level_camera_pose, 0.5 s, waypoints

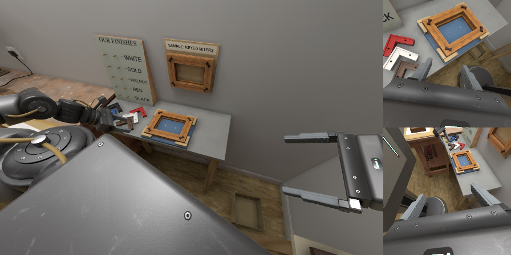R 216 266 113, -70 61 37, 37 -14 92, 110. L -320 481 399, 59 75 31, 47 0 -88, 70. Camera 609, 0 78 62, 100 0 0
R554567278430561537537486592110 L420620350559575531547500412070

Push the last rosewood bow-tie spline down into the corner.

done
